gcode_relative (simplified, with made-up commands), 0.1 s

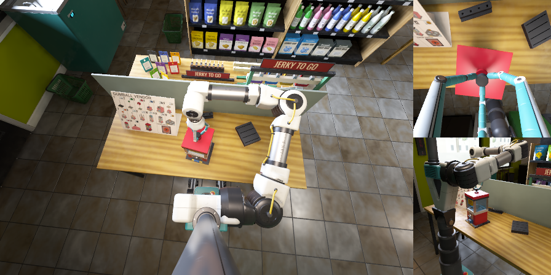R 382 58 329, 0 0 -100, -59 -80 0, 28, tips 0 -21 199, 18 10 200, -17 11 200. Base. Camera 59 -4 1126, 36 1 -93, 3 -100 0

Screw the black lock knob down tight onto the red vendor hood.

G91 G1 X0.9 Y-0.9 Z0.9 A-0.1 B-0.2 C-11.5 S13.0
